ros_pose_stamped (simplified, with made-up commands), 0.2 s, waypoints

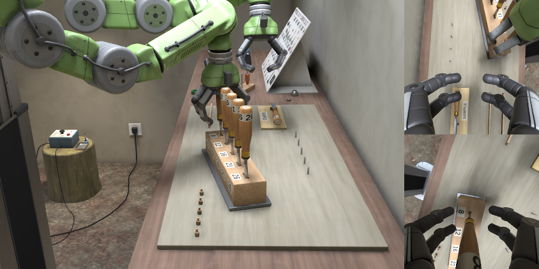R 436 150 117, -1 5 -100, 90 44 2, 60, tips 18 -38 139, 18 38 139, -18 38 139, -18 -38 139. L 544 270 202, 1 -34 -94, -100 -3 0, 35, tips 18 25 131, 18 -25 131, -18 -25 131, -18 26 131. Base. Camera 472 -992 535, -7 92 -38, 100 6 -3
right_pose: {position: {x: 0.4356, y: 0.1501, z: 0.1167}, orientation: {x: -0.528, y: -0.849, z: -0.022, w: 0.017}}
right_gripper: {position: 0.0597}
right_thumb: {thumb_x: 0.0184, thumb_y: -0.0378, thumb_z: 0.1390}
right_index: {index_x: 0.0184, index_y: 0.0379, index_z: 0.1386}
right_middle: {middle_x: -0.0184, middle_y: 0.0381, middle_z: 0.1385}
right_ring: {ring_x: -0.0184, ring_y: -0.0382, ring_z: 0.1387}
left_pose: {position: {x: 0.5435, y: 0.2697, z: 0.2023}, orientation: {x: 0.707, y: -0.686, z: 0.124, w: 0.120}}
left_gripper: {position: 0.0345}
left_thumb: {thumb_x: 0.0184, thumb_y: 0.0254, thumb_z: 0.1307}
left_index: {index_x: 0.0184, index_y: -0.0252, index_z: 0.1310}
left_middle: {middle_x: -0.0184, middle_y: -0.0251, middle_z: 0.1305}
left_ring: {ring_x: -0.0184, ring_y: 0.0256, ring_z: 0.1308}
base: {forward: 0.0000, left: 0.0000, turn_left: 0.000}

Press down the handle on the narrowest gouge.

right_pose: {position: {x: 0.4321, y: 0.1460, z: 0.0916}, orientation: {x: -0.528, y: -0.849, z: -0.012, w: 0.023}}
right_gripper: {position: 0.0596}
right_index: {index_x: 0.0184, index_y: 0.0378, index_z: 0.1387}
right_middle: {middle_x: -0.0184, middle_y: 0.0380, middle_z: 0.1386}
right_ring: {ring_x: -0.0184, ring_y: -0.0381, ring_z: 0.1388}
left_pose: {position: {x: 0.5457, y: 0.2706, z: 0.2012}, orientation: {x: 0.707, y: -0.686, z: 0.124, w: 0.121}}
left_gripper: {position: 0.0344}
left_thumb: {thumb_x: 0.0184, thumb_y: 0.0247, thumb_z: 0.1309}
left_index: {index_x: 0.0184, index_y: -0.0246, index_z: 0.1303}
left_middle: {middle_x: -0.0184, middle_y: -0.0248, middle_z: 0.1304}
left_ring: {ring_x: -0.0184, ring_y: 0.0252, ring_z: 0.1301}
base: {forward: -0.0001, left: 0.0000, turn_left: 0.000}
